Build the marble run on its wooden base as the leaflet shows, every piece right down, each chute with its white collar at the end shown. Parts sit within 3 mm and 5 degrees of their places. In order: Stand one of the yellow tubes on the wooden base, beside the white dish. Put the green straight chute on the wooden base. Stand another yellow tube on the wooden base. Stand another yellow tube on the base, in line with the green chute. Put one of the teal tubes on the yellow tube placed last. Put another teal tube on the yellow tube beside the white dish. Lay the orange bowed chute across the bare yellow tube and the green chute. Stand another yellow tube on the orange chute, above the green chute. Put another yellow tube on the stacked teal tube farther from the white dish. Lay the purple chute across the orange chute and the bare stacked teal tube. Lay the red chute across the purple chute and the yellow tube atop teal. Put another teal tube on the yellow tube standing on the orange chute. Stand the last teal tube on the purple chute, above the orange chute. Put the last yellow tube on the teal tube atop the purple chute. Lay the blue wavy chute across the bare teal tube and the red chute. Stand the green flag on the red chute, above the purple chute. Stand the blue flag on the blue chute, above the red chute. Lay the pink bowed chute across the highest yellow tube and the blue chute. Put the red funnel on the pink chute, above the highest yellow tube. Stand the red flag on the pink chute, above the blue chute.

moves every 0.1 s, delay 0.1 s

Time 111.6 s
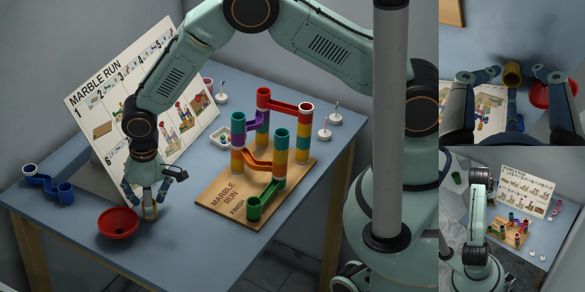C541 R458794536500600500421500438036t500475647i523513646m477513647e513664537

Rt500502500i497498500m503498500
Rt500513495i485491493m515491493
Rt500523489i473485483m527484483
Rt500530482i465480473m535480472
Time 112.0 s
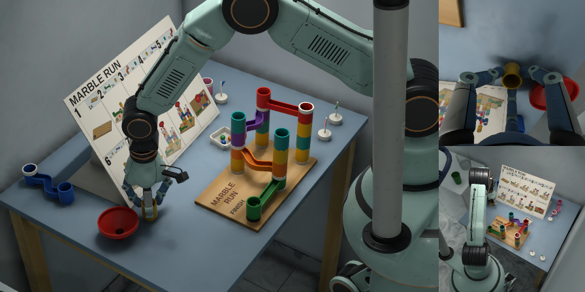C541 R458794536500600500421500438030t500477646i520511646m481511646e513664537

Rt500528484i467481475m533481475
R500498500i467481476
R501491501t500528484i466481475m533480475
R502482501
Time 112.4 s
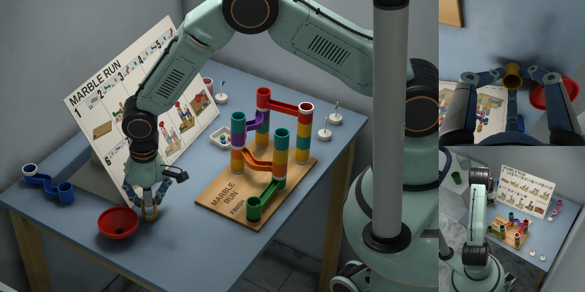C541 R458793536500600500421500438027t500478645i519511645m482511645e514662537

R506470504500501500500
R512460509500503500500
R520458514500505500500
R526460518500506499500
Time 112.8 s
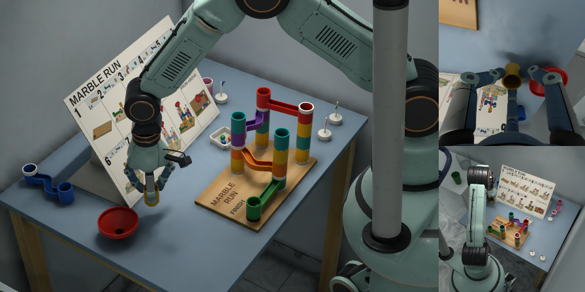C541 R461781538500600500420500440027t500478645i519511645m482511645e520654538

R530464521500507499500
R533466524500509499500
R535469525500509499500
R536471525500509499500
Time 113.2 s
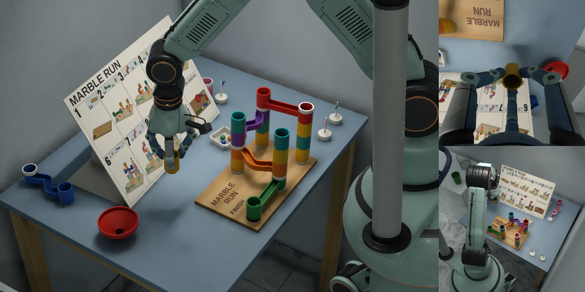C541 R475763549500600500413500451027t500478645i519511645m482511645e539637542

R537474526500509499500
R538475527500509499500
R538475527500508499500
R537476527500507499500
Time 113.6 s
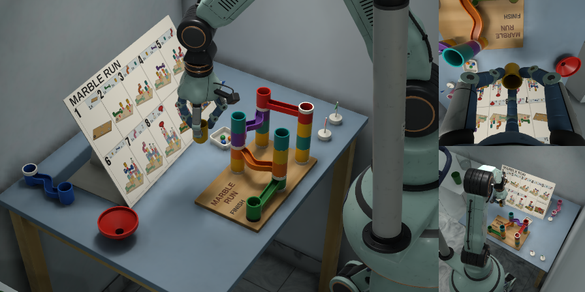C541 R490753559500600500408499461027t500478645i519511645m482511645e551630544

R535479525501505499500
R531483523
R523489517500501499500
R515496511
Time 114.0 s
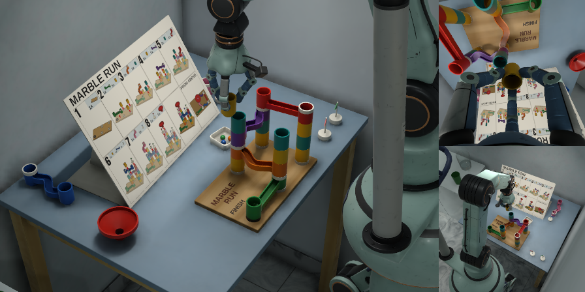C541 R506743571499600500405499468027t500478645i519511645m482511645e567623543

R507500505
hold
R500500500
hold
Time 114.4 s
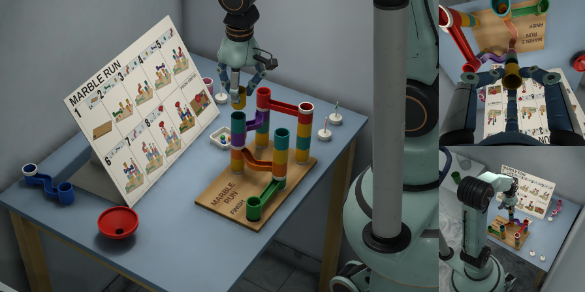C541 R509742573500600499405500469027t500478645i519511645m482511645e568623543

hold
R499506501
R499513502500500499500
R500514501i465482474m533479474
